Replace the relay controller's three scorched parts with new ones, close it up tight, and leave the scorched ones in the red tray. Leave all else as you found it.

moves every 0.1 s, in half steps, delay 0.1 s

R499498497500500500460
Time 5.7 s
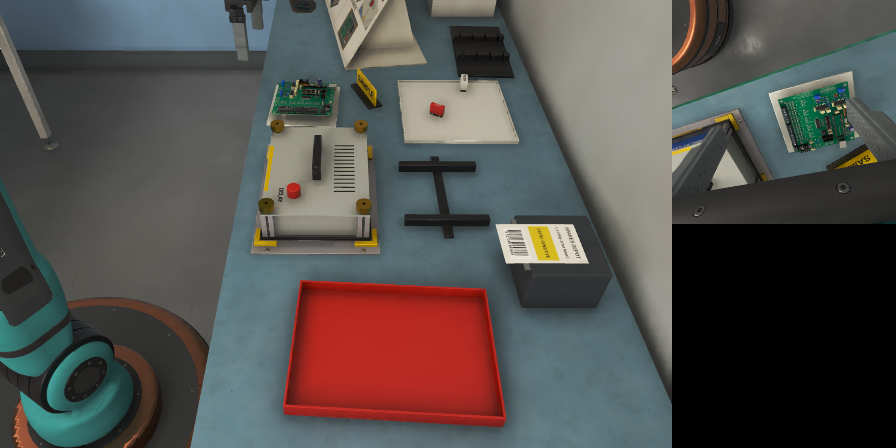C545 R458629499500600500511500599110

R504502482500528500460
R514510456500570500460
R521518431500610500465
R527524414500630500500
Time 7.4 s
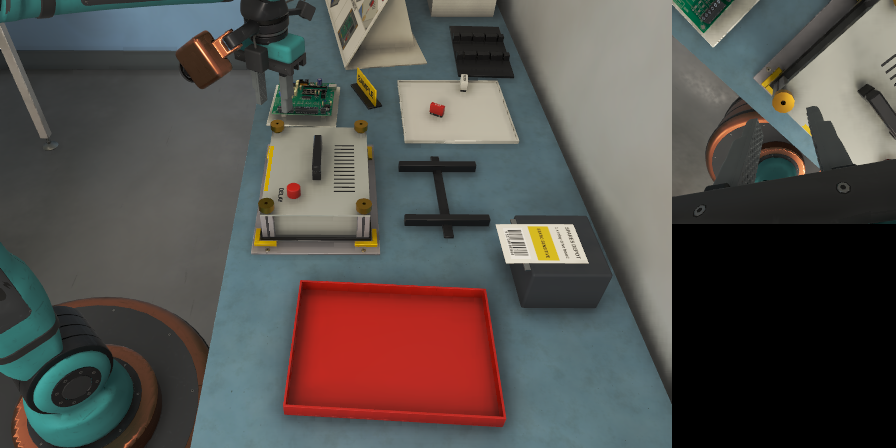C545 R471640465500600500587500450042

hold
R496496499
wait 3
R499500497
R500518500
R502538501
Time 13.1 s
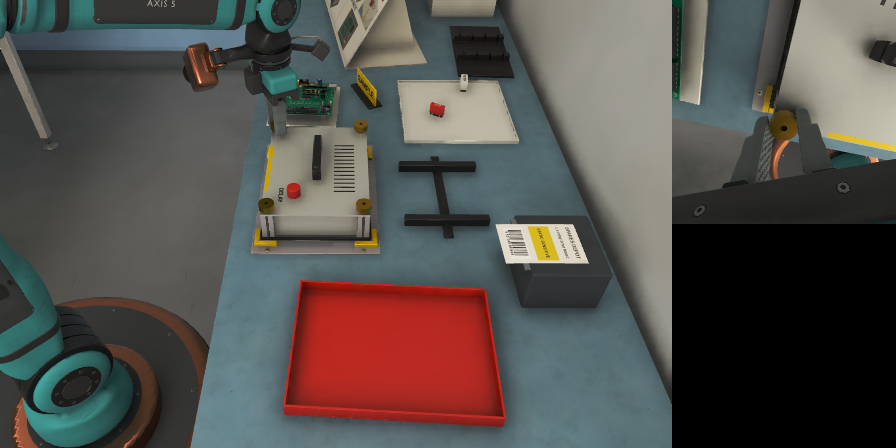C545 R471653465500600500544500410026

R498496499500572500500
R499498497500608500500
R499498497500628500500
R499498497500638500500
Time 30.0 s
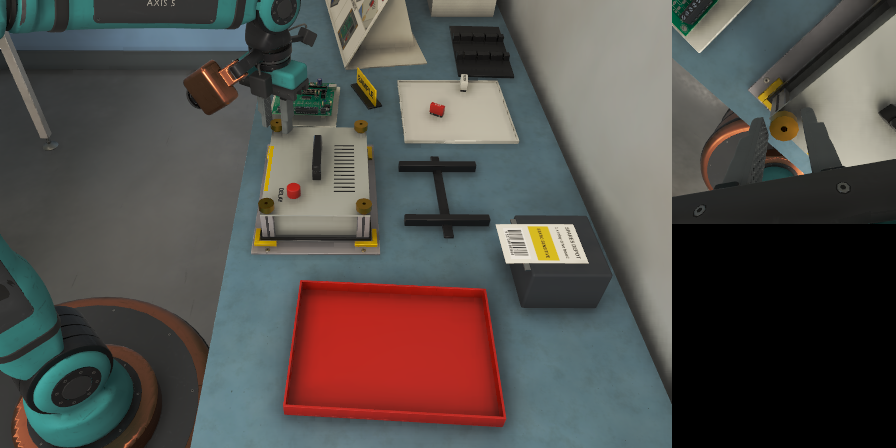C545 R471652465500600500587500451032

hold
R499496497500492500468
R498498499500462500500
R498498499500424500500
R498498499500390500500
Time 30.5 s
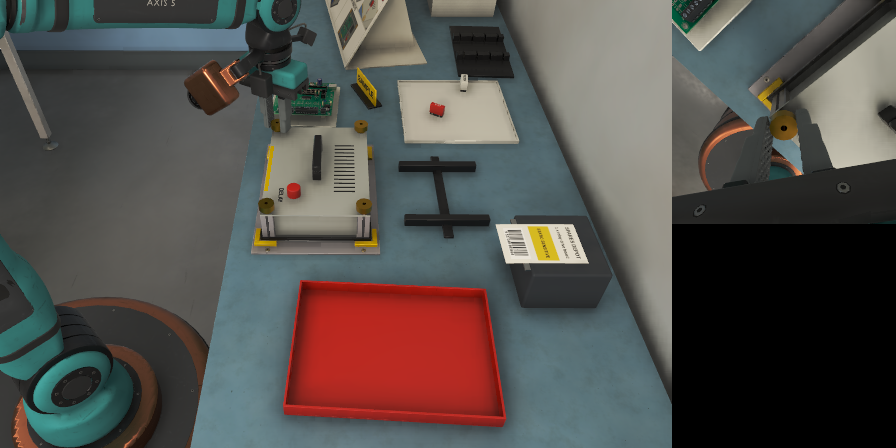C545 R471652465500600500589500455023

R498498499500372500500
R498498499500362500500
R498498499500360500500
R498498499500358500500
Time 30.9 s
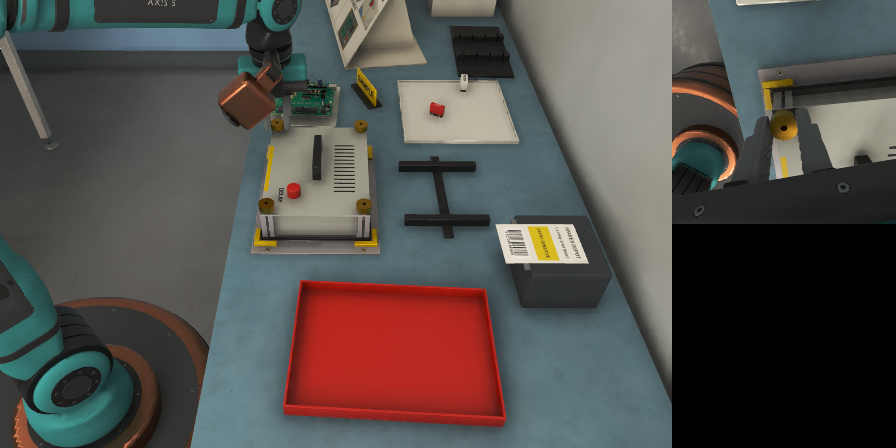C545 R471652465500600500595500531023

R496498499500360500500
R496498499500360500500
R496498499500360500500
R496498499500358500500
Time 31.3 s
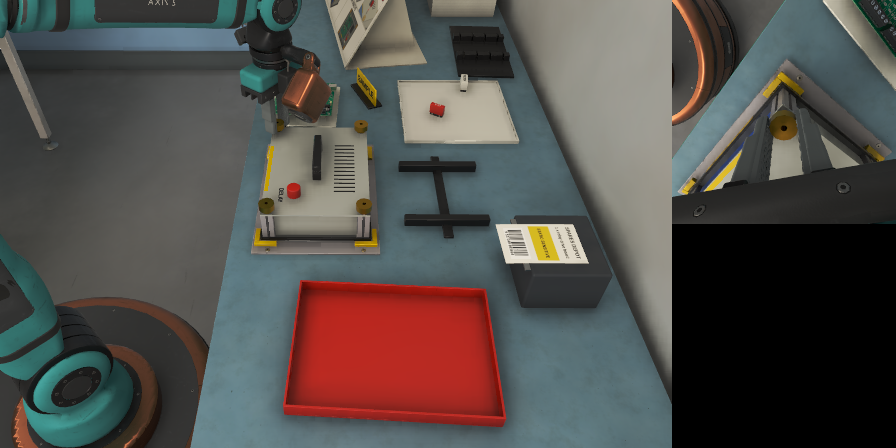C545 R471652465500600500543500590023

R496498499500358500500
R496498499500358500500
R496498499500360500500
R496498499500360500500
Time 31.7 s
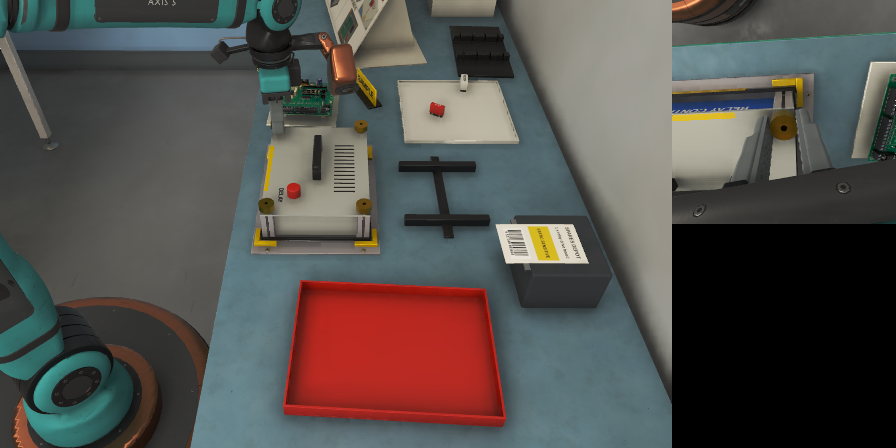C545 R471652465500600500464500593023

R496498499500360500500
R496498499500358500500
R497498497500358500500
R499498497500358500500
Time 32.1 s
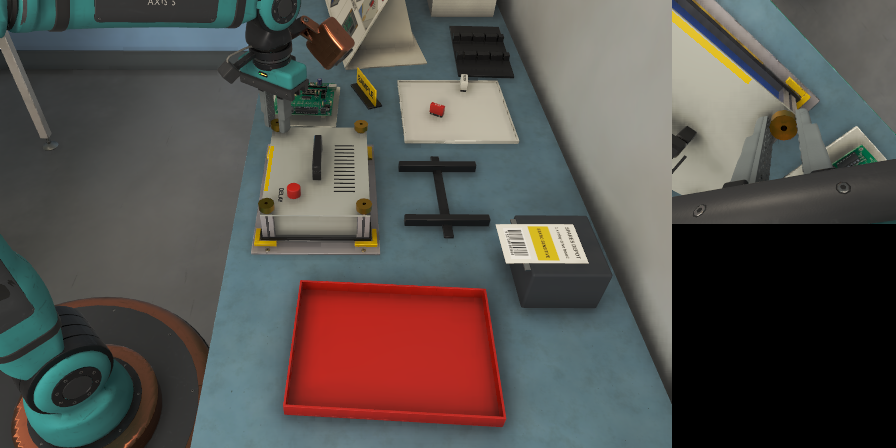C545 R471652465500600500408500538023

R499498497500360500500
R498498499500360500500
R498498499500360500500
R498498499500358500500
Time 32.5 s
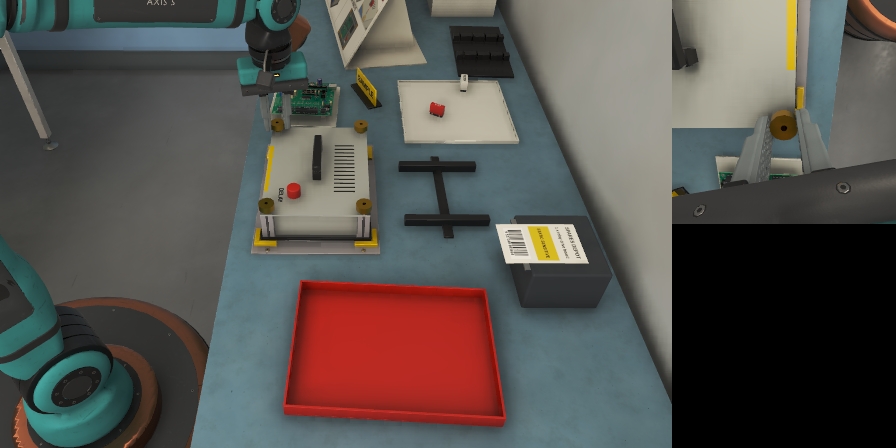C545 R471652465500600500408500460023

R498498499500358500500
R498498499500358500500
R498498499500360500500
R498498499500360500500
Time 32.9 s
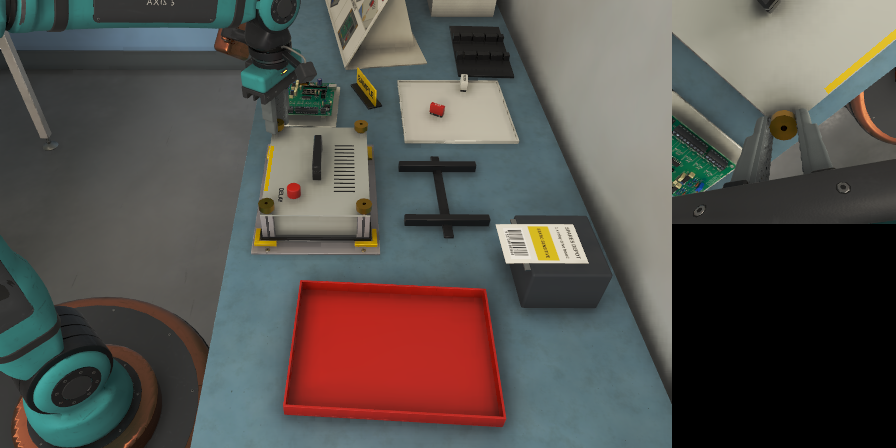C545 R471652465500600500467500406023

R498498499500360500500
R498498499500390500500
R498498499500434500500
hold
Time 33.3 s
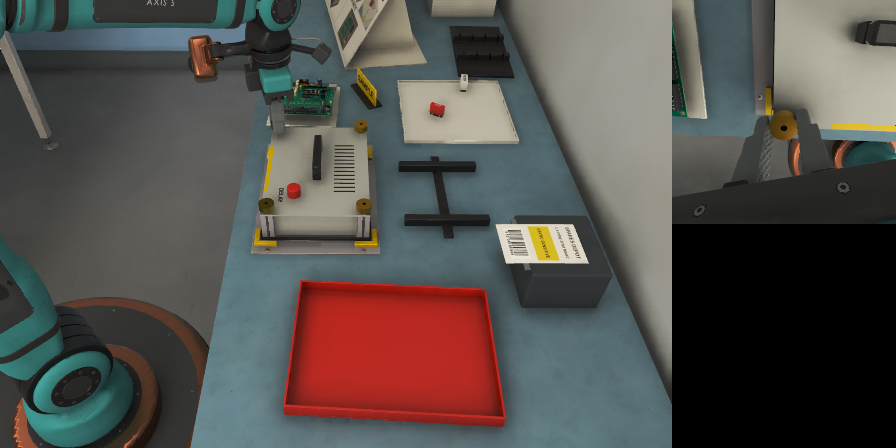C545 R471652465500600500538500408023

hold
hold
R498498499500536500510
R498498499500574500509
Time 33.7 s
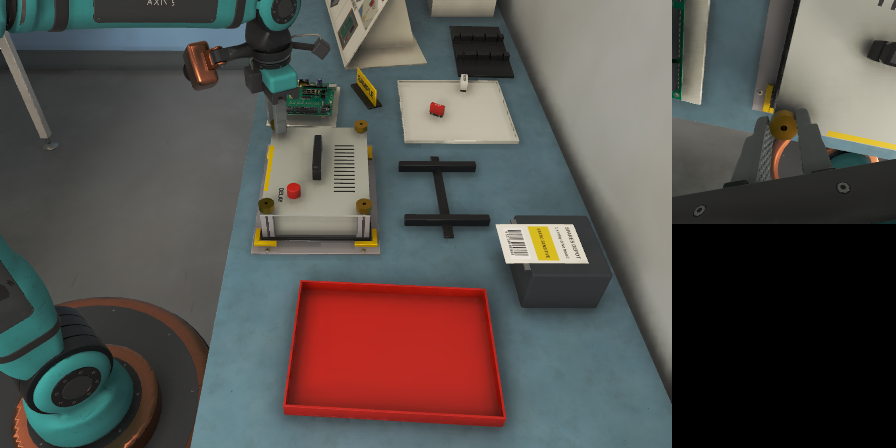C545 R471652465500600500543500410023

R498498499500610500500
R499496497500628500500
R499496497500636500500
R499496497500640500500
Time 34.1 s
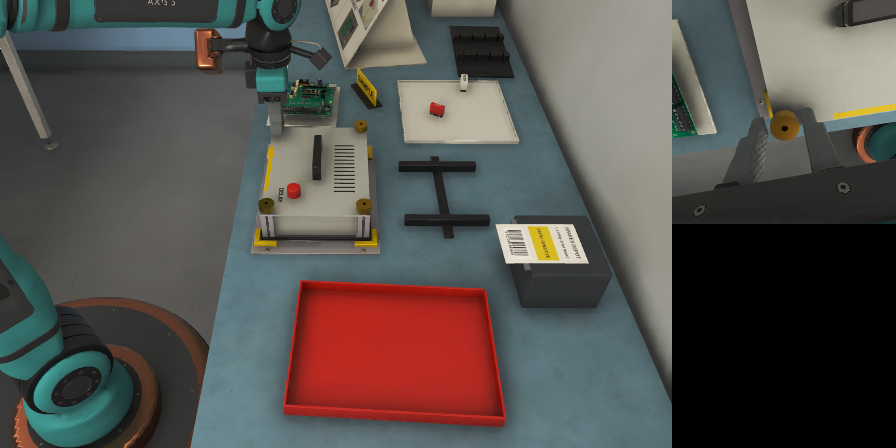C545 R471652465500600500485500401032

R496498499501642498500
R496498499501642498500
R496498499501642498500
R499498497501640498500
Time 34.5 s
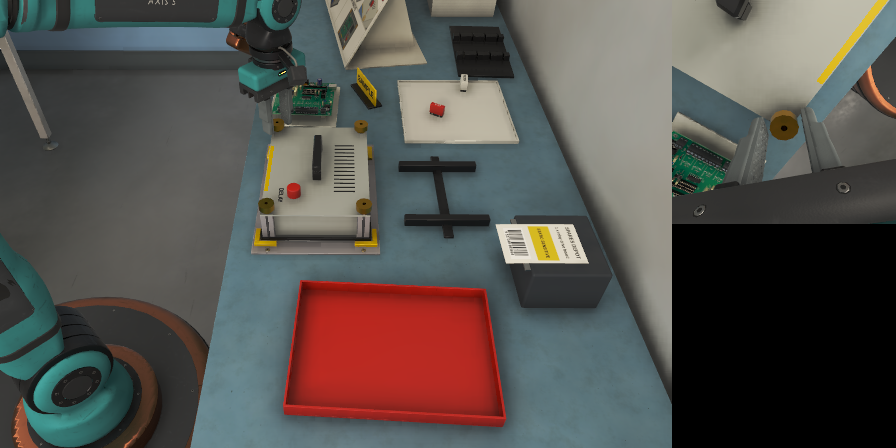C545 R471652465500600499418500443032

R499498497501640498500
R499498497501640498500
R498496499500642500500
R498496499500642500500
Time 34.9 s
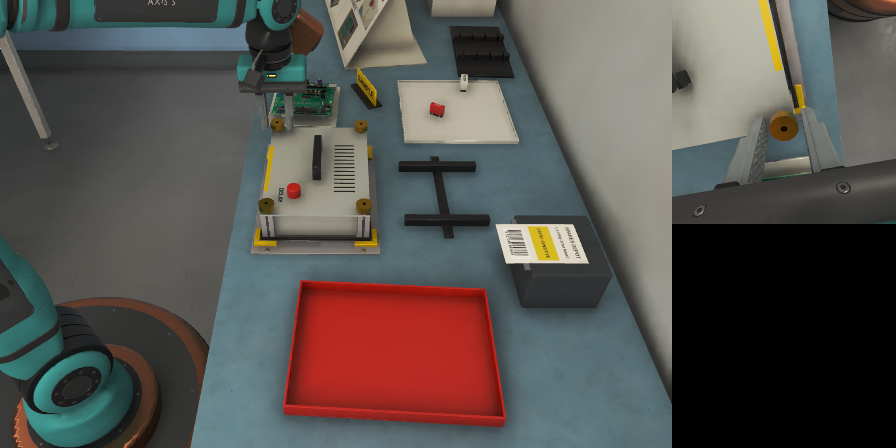C545 R471652465500600499402500520032

R498496499500642500500
R498498499501640498500
R496498499501640498500
R496498499501640498500
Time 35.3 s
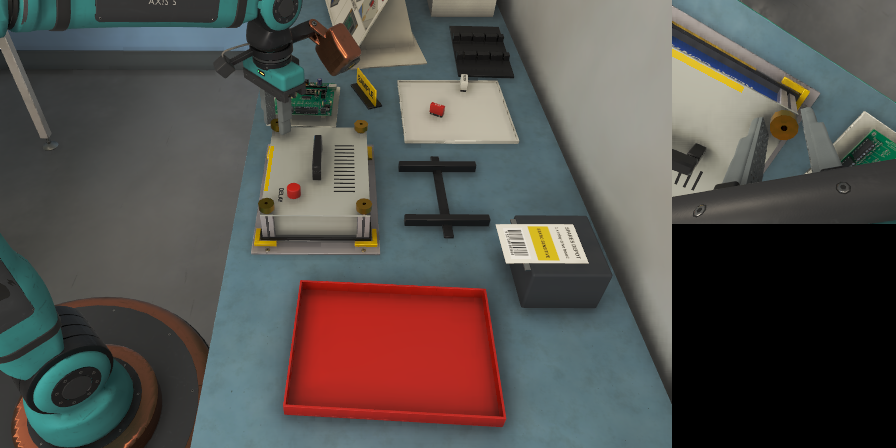C545 R471652465500600500448500585032

R496498499500642500500
R499498497500642500500
R499498497499642502500
R499498497497640501500
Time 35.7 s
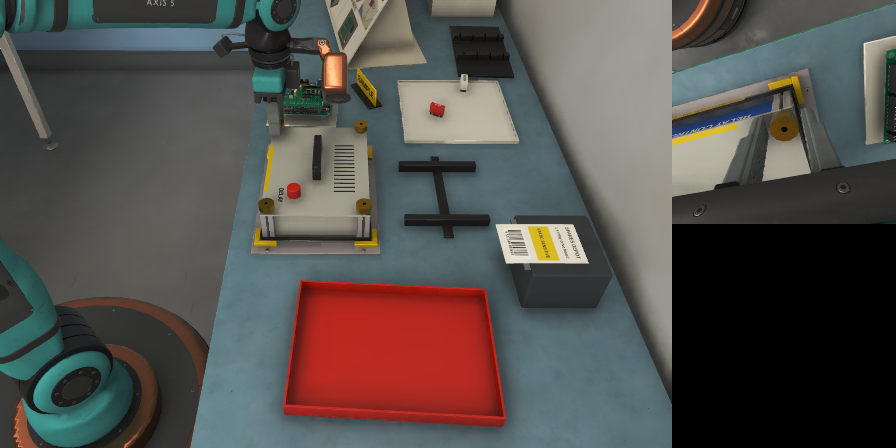C545 R471652465500600501526499597032

R498496499497640501500
R498498499498640499500
R498498499500640500500
R498498499500642500500
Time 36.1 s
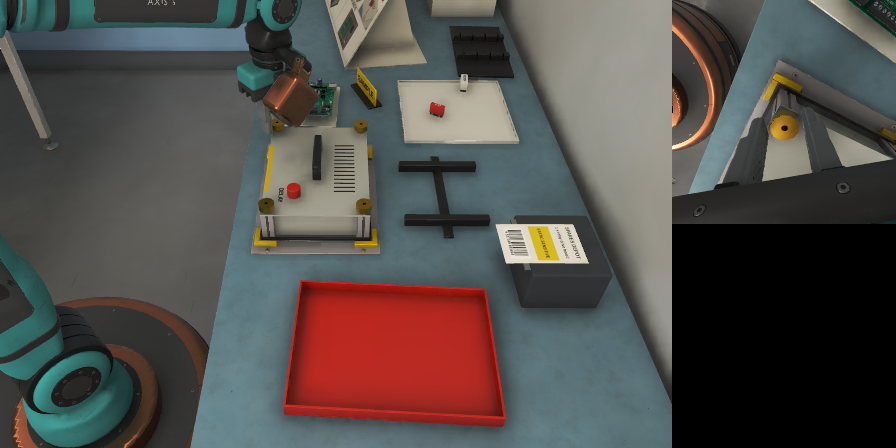C545 R471652465500600500588500548032

R498496499500642500500
R498496499500640500500
R498498499500612500500
R499498497500568500500
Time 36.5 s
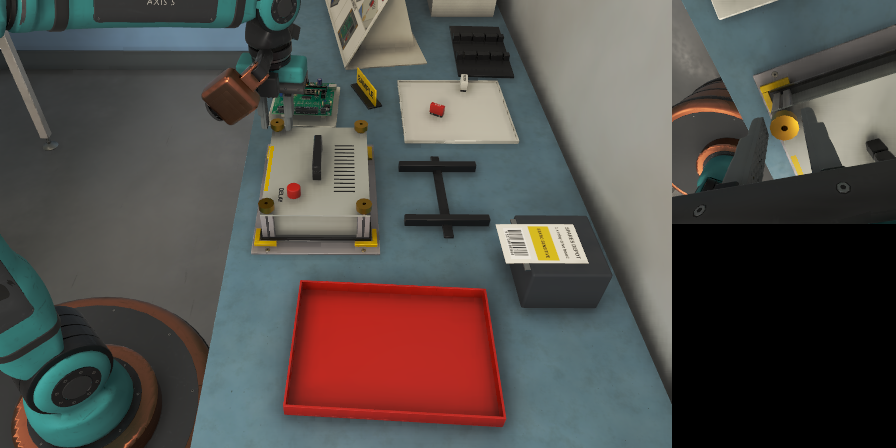C545 R471652465500600500598500479032

hold
hold
hold
R498498499502494501468
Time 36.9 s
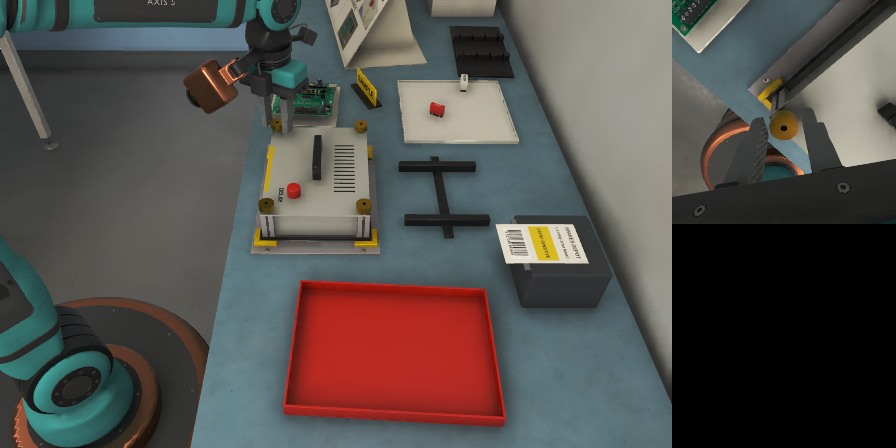C545 R471652465500600500587500451032

R498498499502464501500
R498496499500428500500
R498496499500392500500
R498496499500370500500
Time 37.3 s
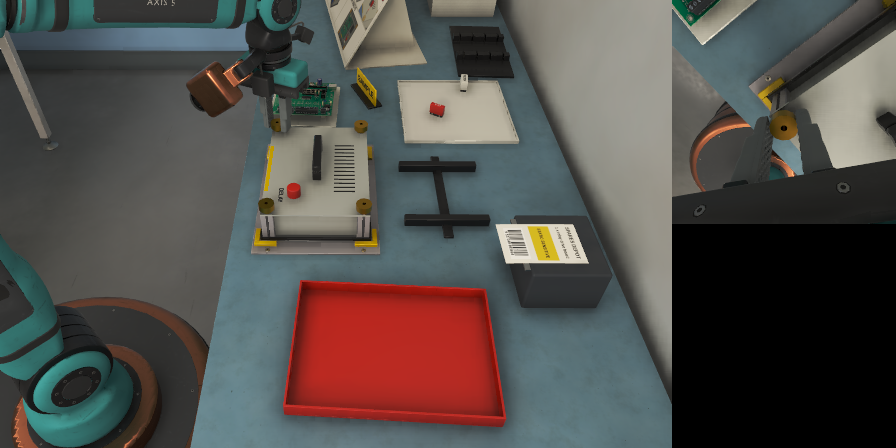C545 R471652465500600500594500465023

R498496499500360500500
R498496499500356500500
R498496499500356500500
R498494499500354500500
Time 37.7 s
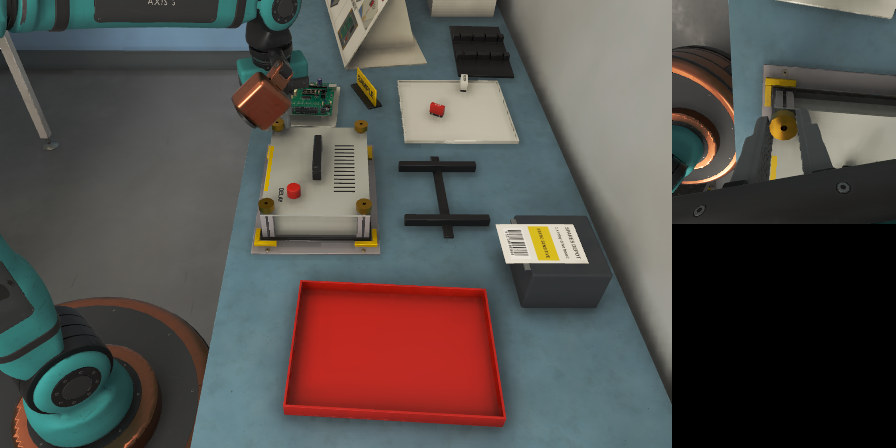C545 R471652465500600500587500549023

R496494499500354500500
R496494499500354500500
R496494499500356500500
R496494499500356500500
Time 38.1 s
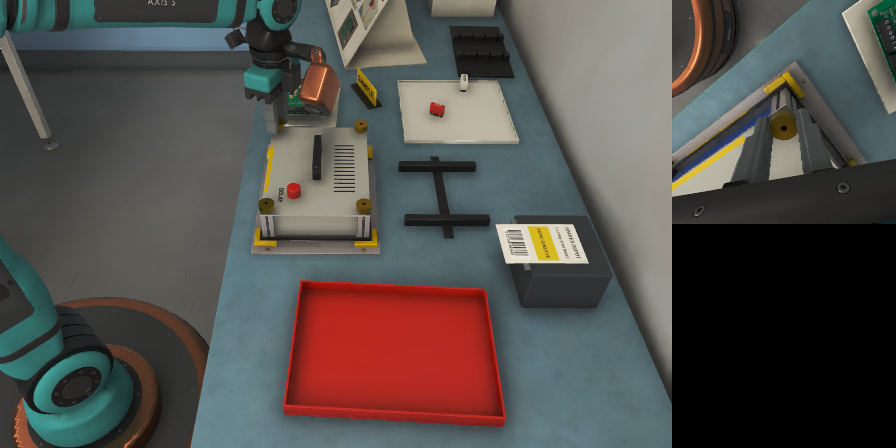C545 R471652465500600500522500598023

R496494499500354500500
R498492499500354500500
R498492499500354500500
R498492499500354500500
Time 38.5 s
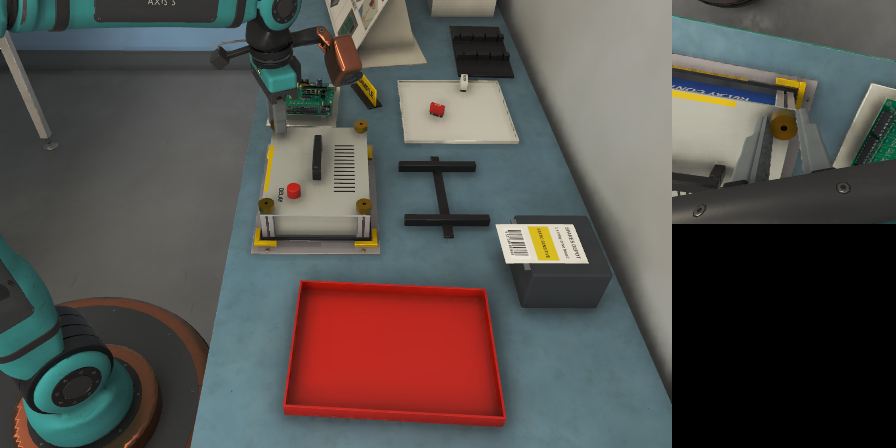C545 R471651465500600500442500582023

R499496497500354500500
R499496497500356500500
R499496497500370500500
R498496499502410501500
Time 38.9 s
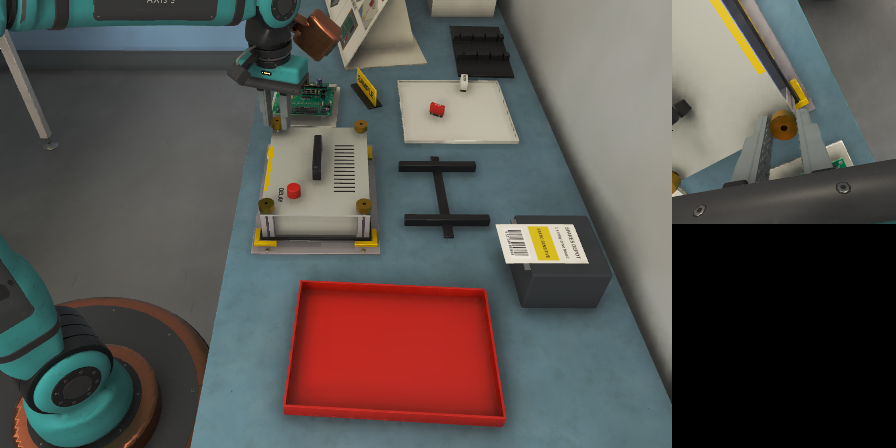C545 R471651465500600499401501512023

R498498499
hold
R497498497500498500500
hold
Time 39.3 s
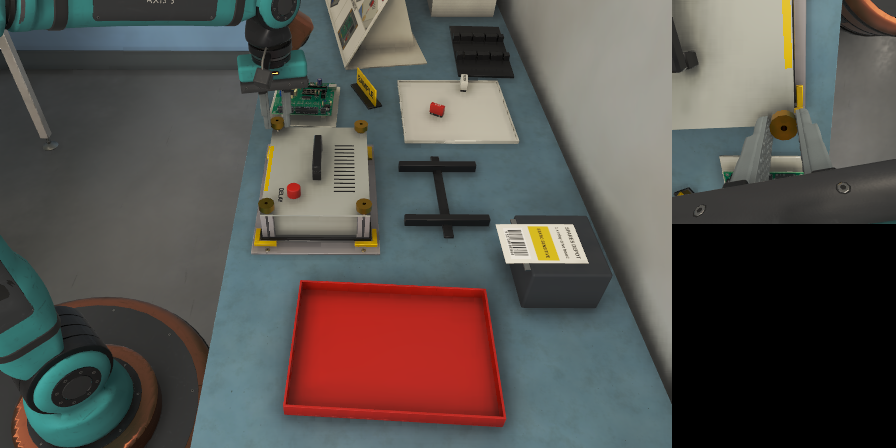C545 R471651465500600500402500483023

R499496497
R514482507500522500500
R539464523500550500500
R575458544500580500500
R607470562500600500500
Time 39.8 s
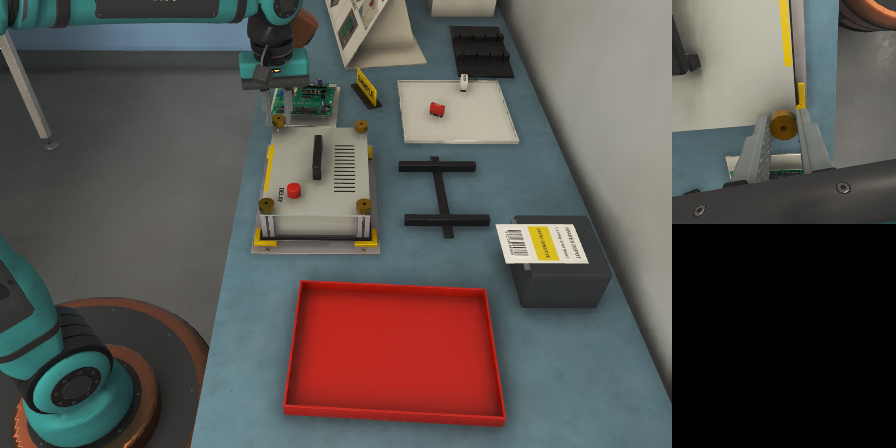C545 R475648467500600500400500498023

R627490574500610500500
R633508578499614497500
R620534569499616497500
R600562558499616497500
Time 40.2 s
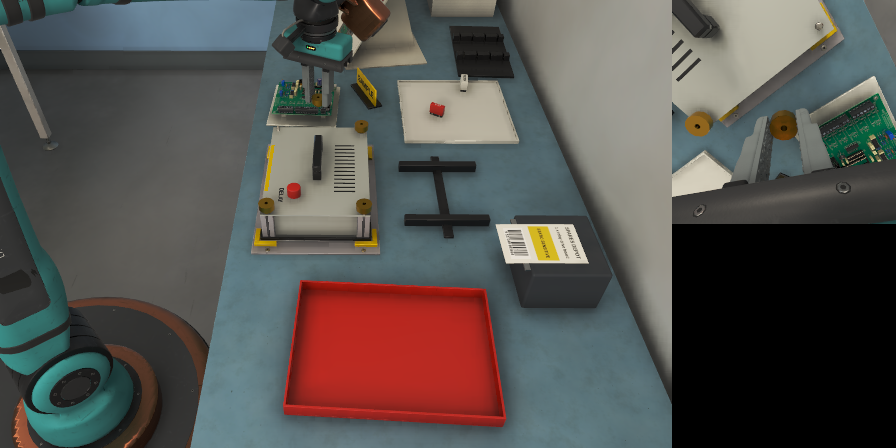C545 R495646479499600500418500557023

R569586540501616498500
R541598523501614498500
R517588511501606498500
R504568501501590498500
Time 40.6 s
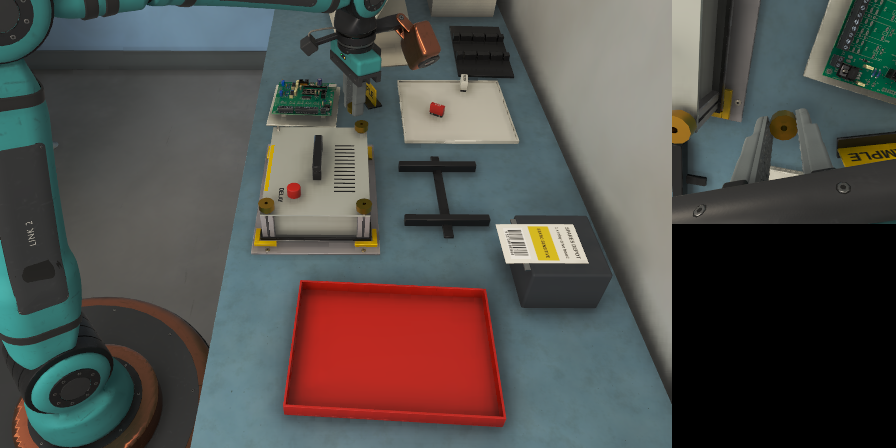C545 R507660486499600500471500596023

R498540499500562500500
R496520499500534500500
R498506499
hold
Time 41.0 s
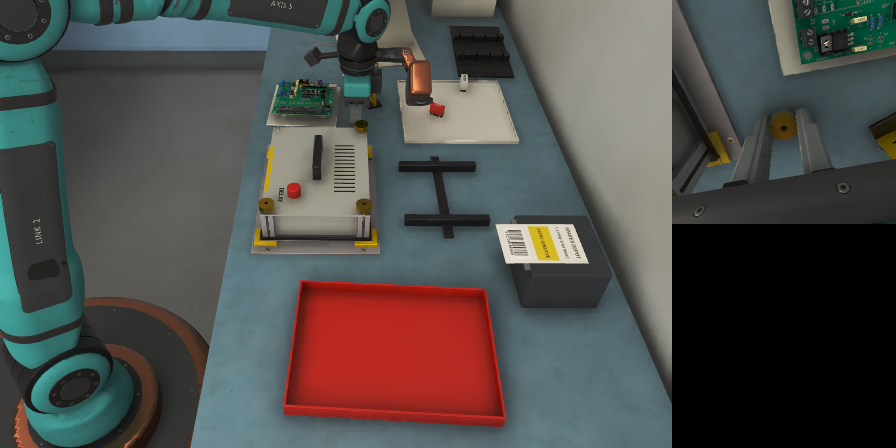C545 R507668486500600500504500600023

hold
R499498497500500500519
hold
hold
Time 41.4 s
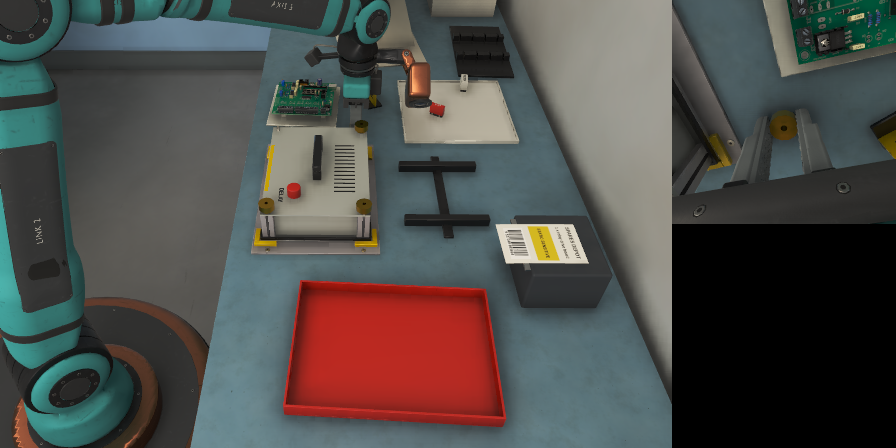C545 R507668486499600500506500600036

R498496499
hold
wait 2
R499466497500520500500
R499436497500544500500
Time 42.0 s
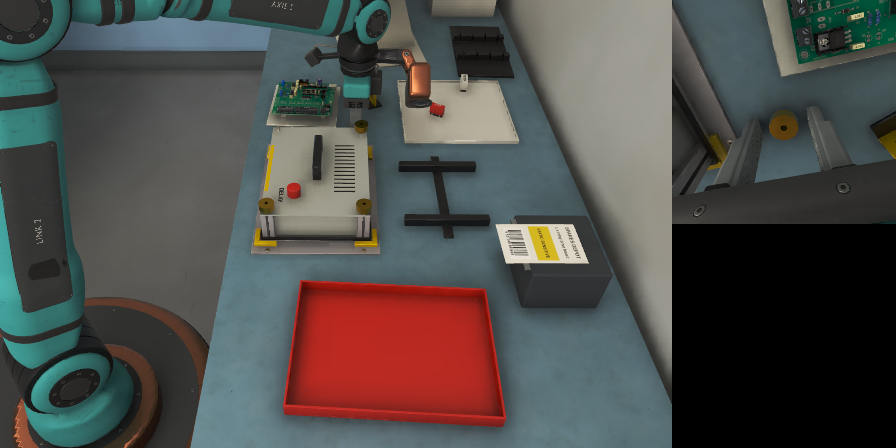C545 R507668486499600500506500600042

R498406495500578500500
R497396490500606500500
R500394483500624500500
R501396473500632500500
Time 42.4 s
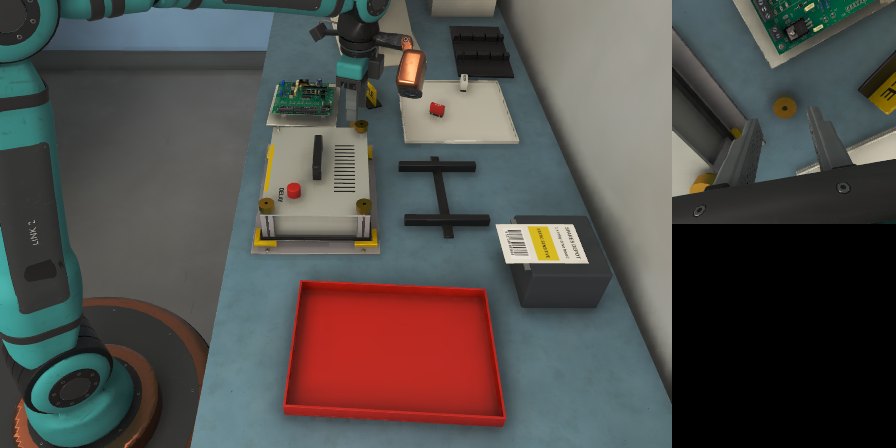C545 R507656486499600500541500591042

R502414454498634499500
R503434433498634499500
R504466414500634500500
R504496408500634500500
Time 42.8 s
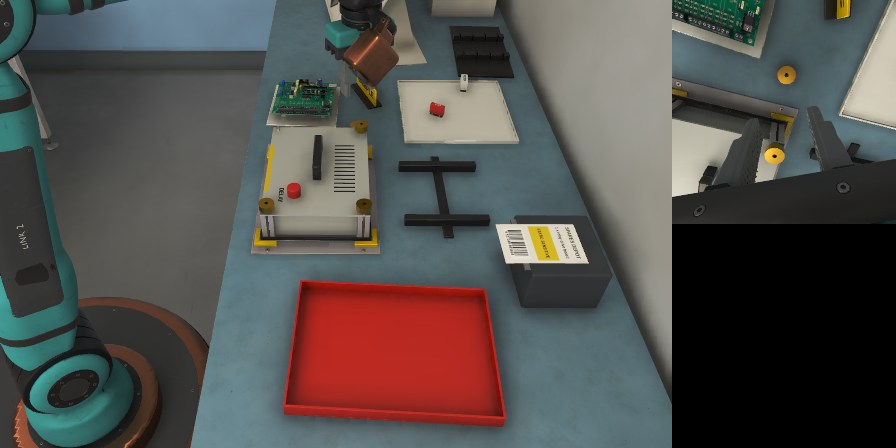C545 R508641479500600500593500538042

R503534422499634502500
R501562445499628502500
R499570472499602502500
R498560487500568500500
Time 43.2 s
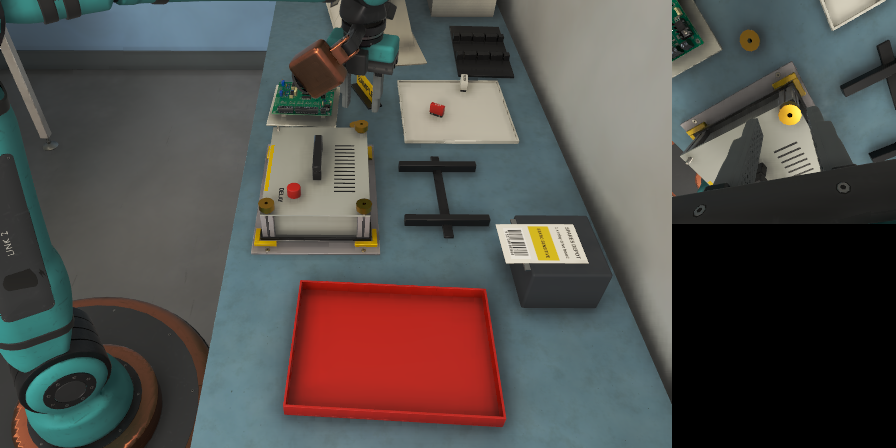C545 R509644466500600500593500463042

R498536495500534500500
hold
R498502499500504500500
hold
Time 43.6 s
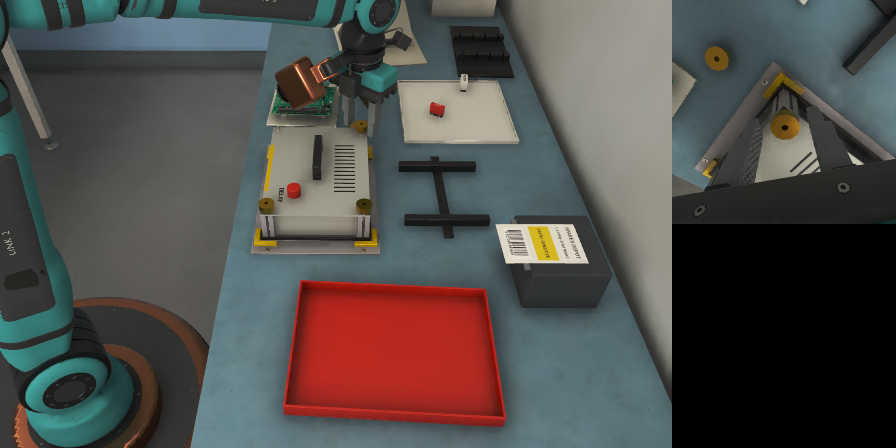C545 R509653465500600500577500436042

hold
hold
R499498497500500500460
R499498497500500500460
R499498497500500500467
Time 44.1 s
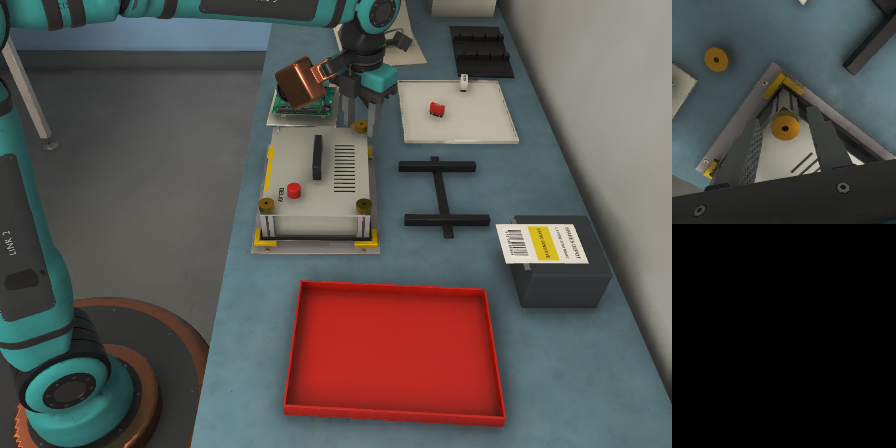C545 R509653465500600500577500436025

hold
R498498499500480500500
R499498497500446500500
R499498497500408500500
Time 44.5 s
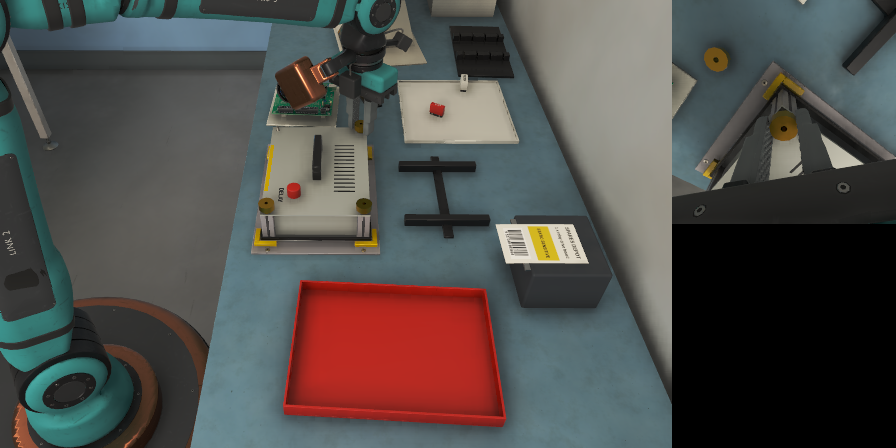C545 R509653465500600500580500440023

R499496497500380500500
R499496497500366500500
R499496497500360500500
R499496497500360500500
